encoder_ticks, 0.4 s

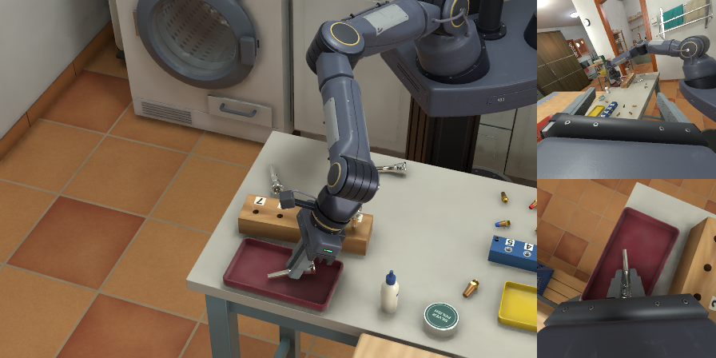R joints -120 -63 -121 50 83 -79 -92, 487 -692 30, -8 -45 -89, -98 18 0, 13. L joints 19 35 14 88 53 89 35, 468 92 286, -18 -98 -7, -89 20 -40, 110. Torso joints 514. Camera 1511 -1075 1252, -70 23 -68, 34 94 -3
686,1335,673,2614,2998,1155,1005,13,2269,2446,2210,3052,2652,3057,2448,110,514

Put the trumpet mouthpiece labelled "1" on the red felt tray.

688,1326,672,2616,2992,1161,1011,0,2269,2446,2209,3052,2652,3057,2448,110,514
